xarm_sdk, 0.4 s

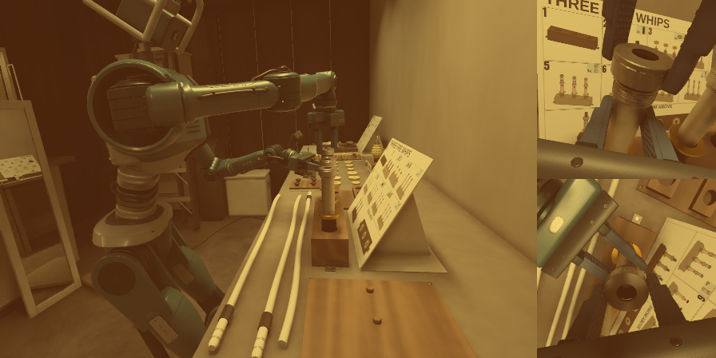R 525 98 242, 0 1 -100, 95 32 1, 45. L 529 95 179, 77 -60 -22, -61 -79 0, 31. Base. Camera 229 -871 388, 10 97 -23, 99 -12 -7
right.set_servo_cartesian([525.0, 98.4, 242.1, 179.6, -0.3, 108.9])
right.set_gripper_position(349)
left.set_servo_cartesian([528.6, 94.7, 178.8, -179.8, -77.6, -38.1])
left.set_gripper_position(243)
base.move(0.0, 0.0, 0.0)

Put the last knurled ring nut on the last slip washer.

right.set_servo_cartesian([525.7, 97.9, 233.3, 179.9, 0.0, 97.4])
right.set_gripper_position(276)
left.set_servo_cartesian([528.5, 94.8, 178.9, -179.8, -77.5, -38.1])
left.set_gripper_position(0)
base.move(0.3, 0.1, 0.0)
